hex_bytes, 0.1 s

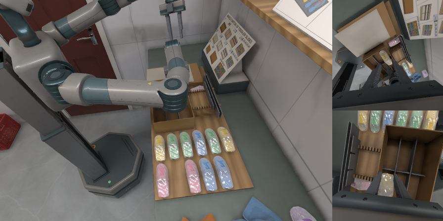R 27 669 712, 12 98 -13, -99 11 -13, 42. L 21 442 911, 10 92 -38, 94 -21 -26, 48. Base. Camera 1631, -6 76 64, 100 8 0

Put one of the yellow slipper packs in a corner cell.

7BA80C89780E8BA823B66800800800800800800A02800800800
